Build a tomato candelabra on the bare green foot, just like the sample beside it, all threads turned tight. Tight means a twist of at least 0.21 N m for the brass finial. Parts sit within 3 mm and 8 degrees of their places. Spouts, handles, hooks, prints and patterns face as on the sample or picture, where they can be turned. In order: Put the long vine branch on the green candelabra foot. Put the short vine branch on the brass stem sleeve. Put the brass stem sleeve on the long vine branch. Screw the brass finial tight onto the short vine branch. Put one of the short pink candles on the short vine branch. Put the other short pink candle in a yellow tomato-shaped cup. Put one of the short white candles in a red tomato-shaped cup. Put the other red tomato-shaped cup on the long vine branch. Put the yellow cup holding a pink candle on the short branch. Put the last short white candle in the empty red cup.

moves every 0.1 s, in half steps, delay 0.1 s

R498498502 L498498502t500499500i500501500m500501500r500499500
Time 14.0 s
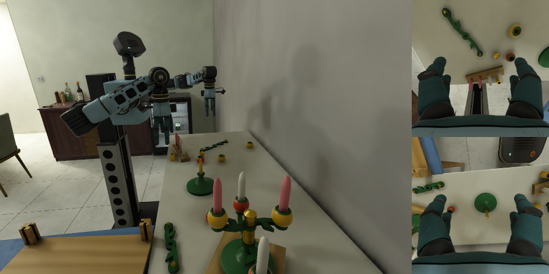C521 R458570436500600500496500600112t519434631i519566631m481566631r481434631e391548418 L504572542500600500504500400112t519566631i519434631m481434631r481566631e464535605

L499508504500498500500t500488500i500512500m500512500r500488500
L500520510500492500500r500488500
L503548520500480500500t500489500i500511500m500511500r500489500
L509576531500466500500t500489500i500511500m500511500r500489500
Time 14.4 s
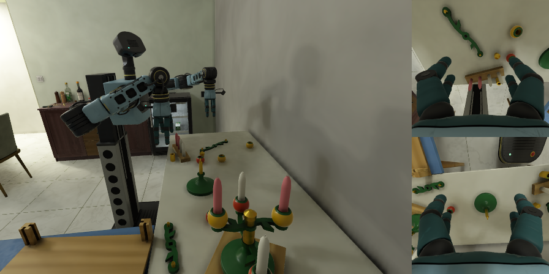C521 R458570436500600500496500600112t519434631i519566631m481566631r481434631e391548418 L505574543500600500506500400095t519555631i519444631m481444631r481556631e464535606

L512602538500452500500t500489500i500511500m500511500r500489500
L515614544500440500500t500489500i500511500m500511500r500489500
L515620544500436500500t500489500i500511500m500511500r500489500
L515620544500436498500t500490500i500511500m500511500r500489500
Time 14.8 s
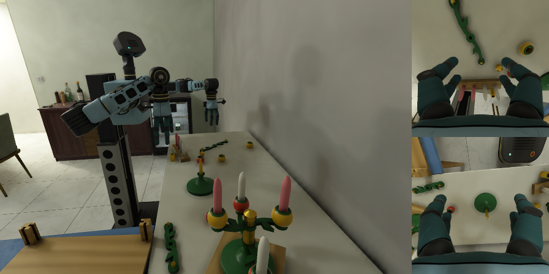C521 R458570436500600500496500600112t519434631i519566631m481566631r481434631e391548418 L507592549499600500535501406070t519542631i519456631m481456631r481544631e464543611

L513622544500440498500t500496500i500509500m500509500r500491500
L513622544500442498500t500496500i500505500m500505500r500495500
L511614541500448500500
L509596533500450500500t500494499i500507499m500507499r500493499
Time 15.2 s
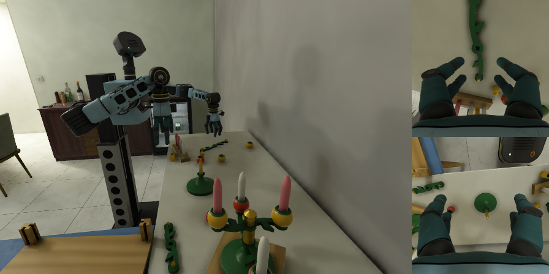C521 R458570436500600500496500600112t519434631i519566631m481566631r481434631e391548418 L510613556499600500566501425053t519535631i519465632m481465632r481535632e463553616

L506568521500460498500t500499499i500501499m500501499r500499499
L502538512500474498500t500501500
L499516506500486498500i500498500m500498500r500502500
L498506502
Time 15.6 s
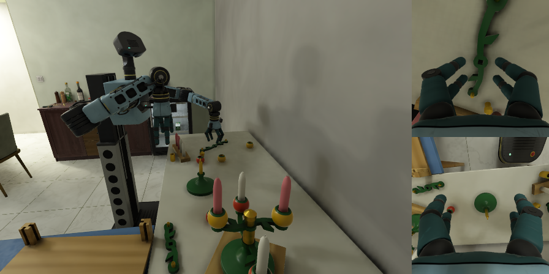C521 R458570436500600500496500600112t519434631i519566631m481566631r481434631e391548418 L511624560500600500581500441049t519533631i519467631m481467631r481533631e462559617

hold
hold
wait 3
L496496503
hold
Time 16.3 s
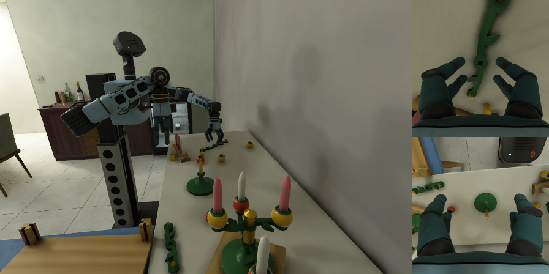C521 R458570436500600500496500600112t519434631i519566631m481566631r481434631e391548418 L511625560500600500582500442051t519533631i519466631m481466631r481534631e461559617

hold
L496498503
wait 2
L498502502t500499500i500501500m500501500r500499500
L500514502t500488500i500512500m500512500r500488500
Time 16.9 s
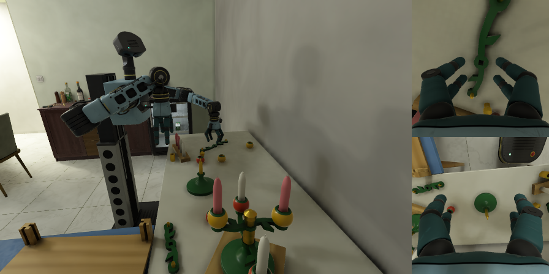C521 R458570436500600500496500600112t519434631i519566631m481566631r481434631e391548418 L511625560500600500582500442051t519533631i519466631m481467631r481533631e461559617

L500528502498500500500
L500538502t500487500i500512500m500512500r500488500
L498540502t500487500i500512500m500512500r500488500
L498532500t500498500i500504500m500504500r500496500
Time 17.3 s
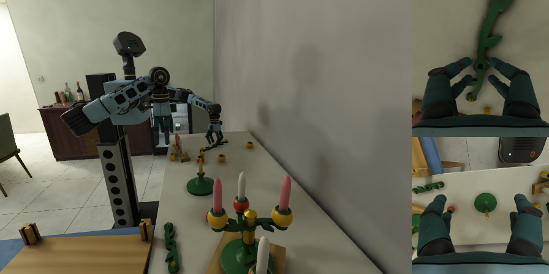C521 R458570436500600500496500600112t519434631i519566631m481566631r481434631e391548418 L512629560499600499582500442025t519520631i519478631m481478631r481522631e461561617

L498520500t500495498i500507498m500507498r500493498
L498510502t500496500i500505500m500505500r500495500
L496506503
L496506503i500500501m500498501r500500501
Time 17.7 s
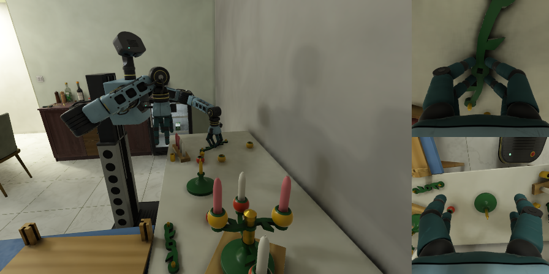C521 R458570436500600500496500600112t519434631i519566631m481566631r481434631e391548418 L512633559500600499582500442013t519514631i519485631m481485631r481515631e461563615

Lt500498498i500503498m500503498r500497498
Lt500495497i500508496m500508496r500492496
Lt500493496i500512495m500512495r500488495
hold
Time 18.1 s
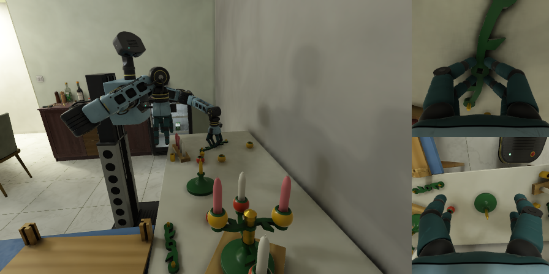C521 R458570436500600500496500600112t519434631i519566631m481566631r481434631e392548418 L512633560500600499582500442010t519513630i519486630m481486630r481513630e461563616

Lt500494498
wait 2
L498492502
L498476502
L498446502
L498424502
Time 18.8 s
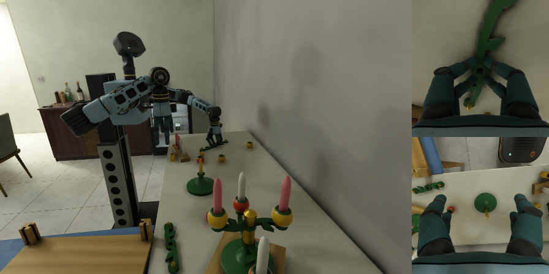C521 R458570436500600500496500600112t519434631i519566631m481566631r481434631e392548418 L512632560500600499582500442009t519512630i519487630m481487630r481512630e461562616

L496424503
L496442503
L498466502
hold
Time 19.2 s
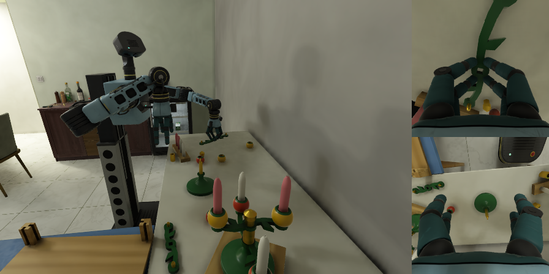C521 R458570436500600500496500600112t519434631i519566631m481566631r481434631e391548418 L511620560500600499582500442009t519512630i519487630m481487630r481512630e462557618

hold
hold
hold
R496492503e500492500 L496492501e499496496
R496480503e500480500 L496480501e499484496
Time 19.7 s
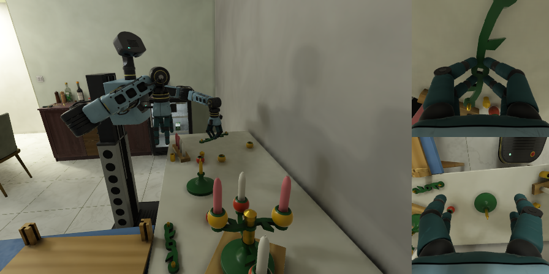C521 R458570436500600500496500600112t519434631i519566631m481566631r481434631e391548418 L512619560500600499582500442009t519512630i519487630m481487630r481512630e462557618

R496464503e500464500 L498464502e500466498
R496450503e502452500 L498450502e502452498
R498436502e508446499 L498436502e502444500
R498436502e508446499 L498438502e502446498
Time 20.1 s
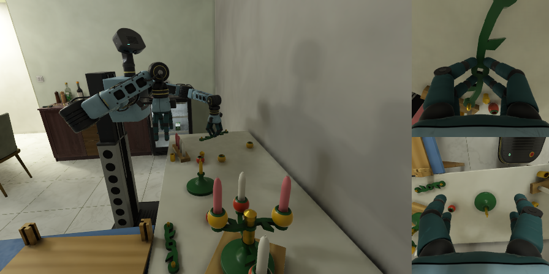C521 R458565436500600500496500600112t519434631i519566631m481566631r481434631e391543418 L512614560500600499582500442009t519512630i519487630m481487630r481512630e462552618

R498440502e506446499 L498440502e502446498
R498448502e502450500 L498448502e500450498
R498450500e500448500 L496448501e500448498
R496446501e502446500 L496446503e500448498
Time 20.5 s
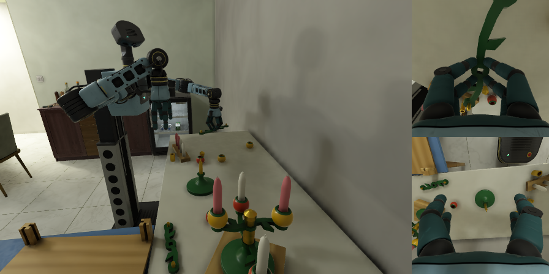C521 R458554436500600500496500600112t519434631i519566631m481566631r481434631e392534418 L512603560500600499582500442009t519512630i519487630m481487630r481512630e462542618

R496446503e500446500 L496446503e502446498
R496446503e502448500 L498448502e501450496
R498448502e502450500 L498448502e501450496
R498446502e502448500 L498448500e501450496
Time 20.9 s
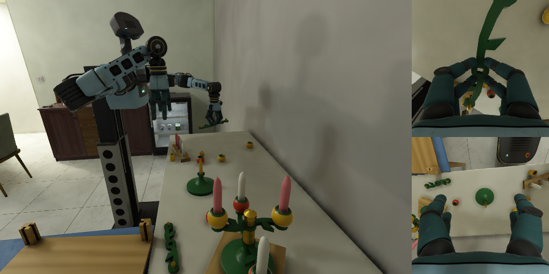C521 R458545436500600500496500600112t519434631i519566631m481566631r481434631e392525418 L512594560500600499582500442009t519512630i519487630m481487630r481512630e462533619

R498450502e502450500 L498450502e500450498
R496452503e500448500 L496452503e499450496
R496460503e496448501 L496458503e499452496
R496470503e496460501 L496470503e499466496
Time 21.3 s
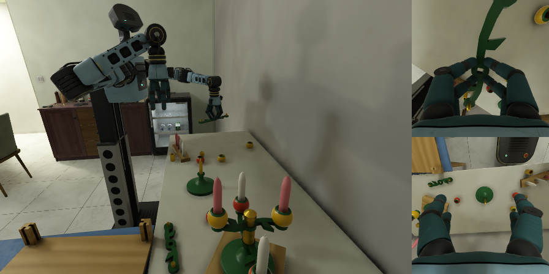C521 R458537436500600500496500600112t519434631i519566631m481566631r481434631e392516418 L512586560500600499582500442009t519512630i519487630m481487630r481512630e462525619

hold
hold
hold
R498498502
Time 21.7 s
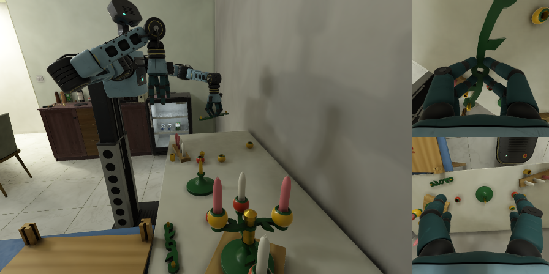C521 R458533436500600500496500600112t519434631i519566631m481566631r481434631e391511418 L511582560500600499582500442009t519512630i519487630m481487630r481512630e462521618

B501496498
B502488493
B504477487
B505467482
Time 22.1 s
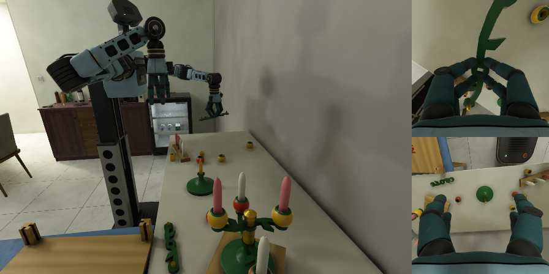C521 R458533434500600500497500600112t519434631i519566631m481566631r481434631e391511416 L512582558500600499581500442009t519512630i519487630m481487630r481512630e463521616

B507457477
B508450473
B508445470
B508442468
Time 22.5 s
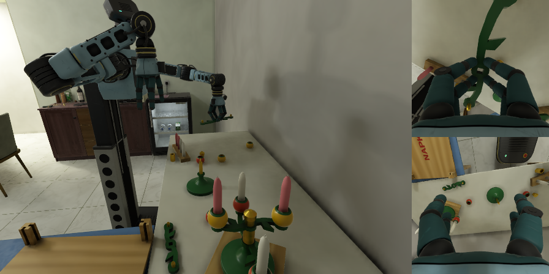C521 R454533413500600500504500600112t519434631i519566631m481566631r481434631e386511400 L516582533500600499577500437009t519512630i519487630m481487630r481512630e470521594

B508441468
B509442468
B508445470
B508450472
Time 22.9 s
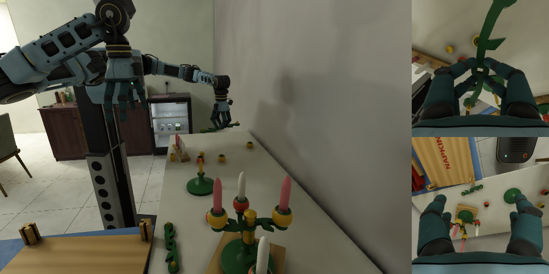C521 R445533382500600500513500599112t519434631i519566631m481566631r481434631e376511376 L518582496500600499571500430009t519512630i519487630m481487630r481512630e478521562

B507456476
B506465480
B504474486
B502485492
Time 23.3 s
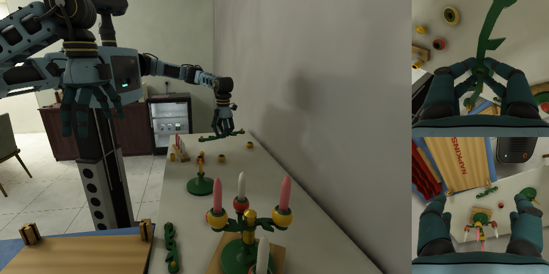C521 R437534359500600501520499598112t519434631i519566631m481566631r481434631e368511358 L517582467499600500566500425009t519512630i519487630m481487630r481512630e482521537

hold
L499498506
hold
hold
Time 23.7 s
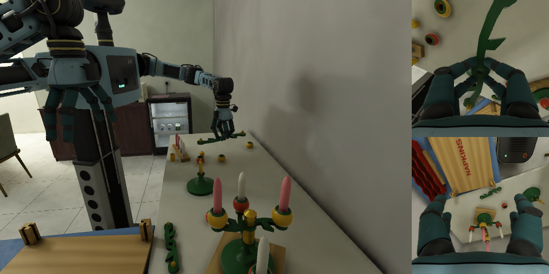C521 R435533355500600500521500598112t519434631i519566631m481566631r481434631e366511354 L517582462500600499565500424009t519512630i519487630m481487630r481512630e483521532

hold
hold
hold
hold
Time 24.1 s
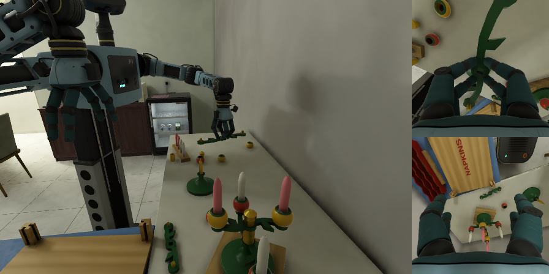C521 R435533355500600500521500598112t519434631i519566631m481566631r481434631e366511355 L517582462499600500565500424009t519512630i519487630m481487630r481512630e483521531

hold
L487504496500512500500
L471508483500530500500
L448518466500558500500
